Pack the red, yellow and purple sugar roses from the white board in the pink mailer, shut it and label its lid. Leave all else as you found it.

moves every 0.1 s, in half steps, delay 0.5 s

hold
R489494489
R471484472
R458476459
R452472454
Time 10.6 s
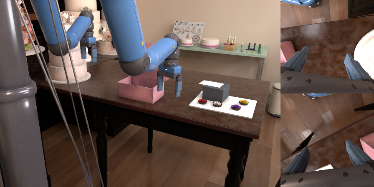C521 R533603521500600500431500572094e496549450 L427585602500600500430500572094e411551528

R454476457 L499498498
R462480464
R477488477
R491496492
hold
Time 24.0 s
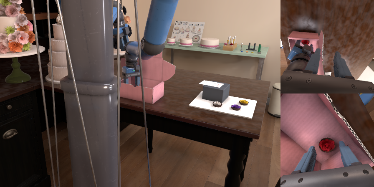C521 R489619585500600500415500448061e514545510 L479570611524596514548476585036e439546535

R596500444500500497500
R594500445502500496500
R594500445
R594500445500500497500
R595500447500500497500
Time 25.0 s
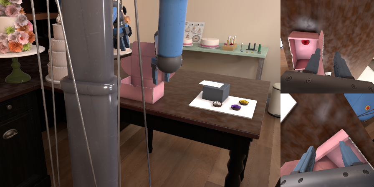C521 R530604561503600503415504448064e528556481 L479570611524596514548476585036e439546535

R609492484
R609496487502500496500
R609500491
R610504496502500496500
R610508498
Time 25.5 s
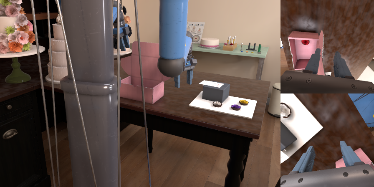C521 R558603550505600505415506448067e529557473 L479570611524596514548476585036e439546535

R610514498501500494500
R608518502
R607520508502500496500
R609524510
R604530511502500496500
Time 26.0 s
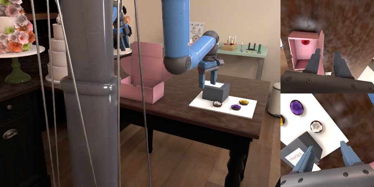C521 R587603547507600507415509448067e536556479 L479570611524596514548476585036e439546535

R591528513
R573524512
R542512508
hold
hold
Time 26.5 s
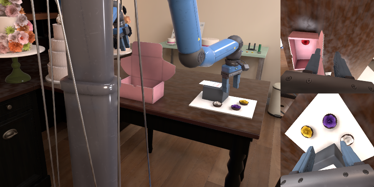C521 R616608548509599508415512448067e552551490 L479570611524596514548476585036e439546535

R498500501502500499500
hold
R500500500
R503502500500500500497
R508520501500500500496
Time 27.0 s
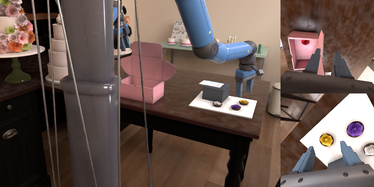C521 R632613550510599508416513448067e563545496 L479570611524596514548476585036e439546535

R515536503
R512540503
R508538501
R503534500
R500530500499500498497
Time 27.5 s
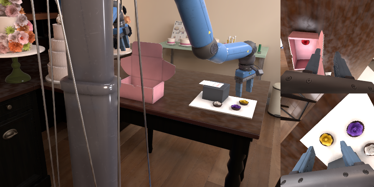C521 R632614550510599509416513448067e563545496 L479570611524596514548476585036e439546535

R500518500
R500504500500500500497
hold
R499500498500500500497
hold
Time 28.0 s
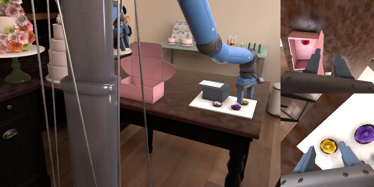C521 R635624550510599509416513448063e568542499 L479570611524596514548476585036e439546535

R500500500500500500497
hold
R500498500502500499497
hold
R499500498500500500497
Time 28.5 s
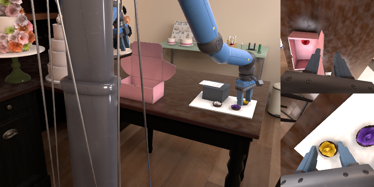C521 R635626550511599508416513448054e569541500 L479570611524596514548476585036e439546535

hold
hold
hold
R498462501
R491426502
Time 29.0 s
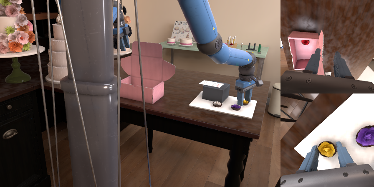C521 R634626550511599509416514448048e568541499 L479570611524596514548476585036e439546535

R466420498
R438432498498500501500
R416446499
R404460501500500503500
R400470501498500504500
R400476501
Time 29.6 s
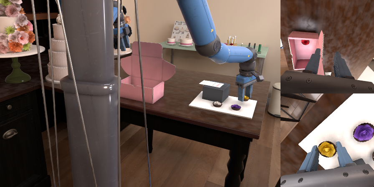C521 R634619551511599509416514448046e565543498 L479570611524596514548476585036e439546535

R397482501
R394488501498500504500
R394492501
R394496501
R397500501498500501500
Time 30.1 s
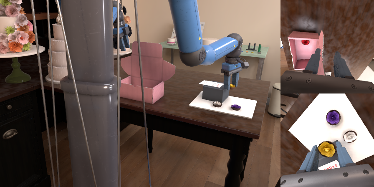C521 R612604551510599508416513448046e549552490 L479570611524596514548476585036e439546535

R396504502
R396508502498500504500
R397510504
R398510508
R398510515500500503500
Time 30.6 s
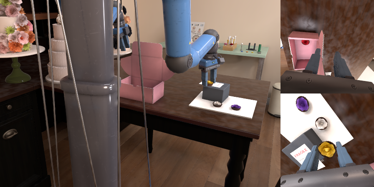C521 R584601551509599507415511448046e536556481 L479570611524596514548476585036e439546535

R401508529
R404506539498500504500
R407502547
R408500551
R409500552500500503500
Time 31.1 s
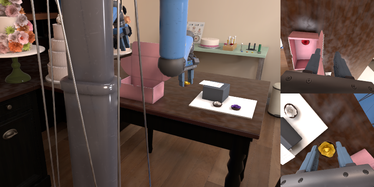C521 R556603552508600506415510448046e529557473 L479570611524596514548476585036e439546535

R409500552
R411500551500500503500
R412498550
R421498546500500503500
R435498537
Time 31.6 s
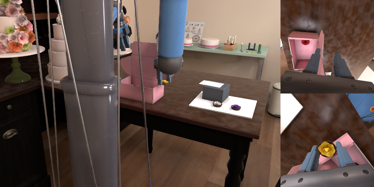C521 R530604562507600504415508448046e528556480 L479570611524596514548476585036e439546535

R463498521
hold
hold
R502500499
R500504500
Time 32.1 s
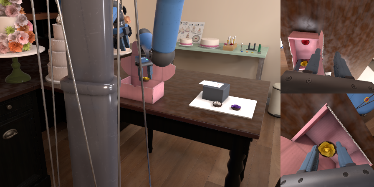C521 R506604576505600504415506448046e521552496 L479570611524596514548476585036e439546535

R500528500
R500554500
R500566500
R500566500
R500558500
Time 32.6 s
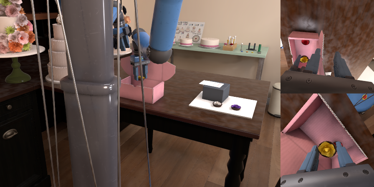C521 R501604579505600504415506448046e519551499 L479570611524596514548476585036e439546535

R500550500
R500536500
R499524498500500500514
R499512498
hold
